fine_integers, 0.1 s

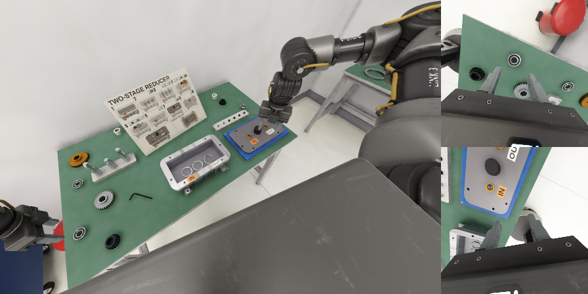R 430 -380 190, 0 0 -100, -68 -73 0, 57. L 369 456 112, 0 0 -100, 93 37 0, 56. Base. Camera 116 -27 666, 53 -22 -82, -38 -92 0
43036,-37970,18992,29242,-11482,-15,5679,36949,45565,11232,-17572,-26003,-25,5601,0,0,0

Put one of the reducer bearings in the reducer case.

43043,-37974,18989,29242,-11483,-16,5679,36961,45567,10719,-17598,-25990,-34,5601,-22,-1,-1
